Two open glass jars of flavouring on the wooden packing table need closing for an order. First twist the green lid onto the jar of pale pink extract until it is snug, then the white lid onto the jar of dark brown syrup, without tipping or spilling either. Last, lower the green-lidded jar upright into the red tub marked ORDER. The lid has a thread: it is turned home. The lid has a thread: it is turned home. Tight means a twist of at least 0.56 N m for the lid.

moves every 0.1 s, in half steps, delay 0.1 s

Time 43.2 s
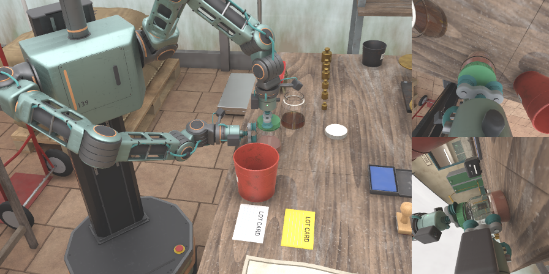C535 R524698528600504494496600500000e416668483 L529687526500600502487502401000e475581538

R483498487 L497502503496502501500
R473498491 L497494505496498501500
R471498501 L501486504498486501500
R468500506500496500500 L507480506498470501500
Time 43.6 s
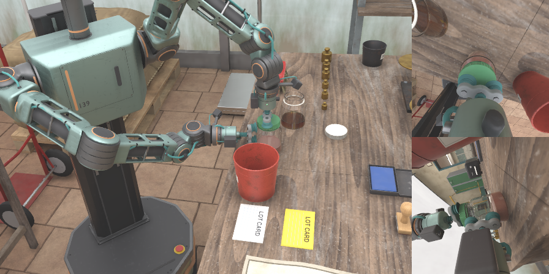C535 R519697526600504494496600500040e414666479 L529686526500600501490501401040e474579540

R461500515499488504500 L519472507495446497500
R459500525499480506500 L529466509490424489500
R464500536499472506500 L540474514482412481500
R472500547499466504500 L551486519475408477500
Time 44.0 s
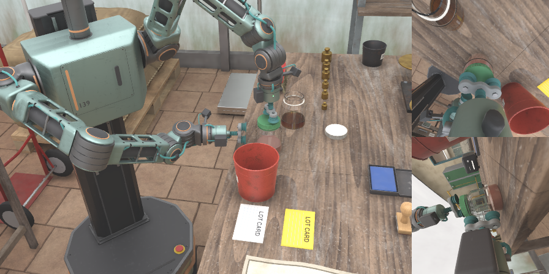C535 R512697530600506502494600500040e412663475 L533680527504600497527496404040e475575545

R479500552501464502500e493488488 L557494520468406478500
R484502550502466500500 L559498521462408478500
R487500544501466496500 L559498521455410481500
R493500537501468494500 L559498521450412484500
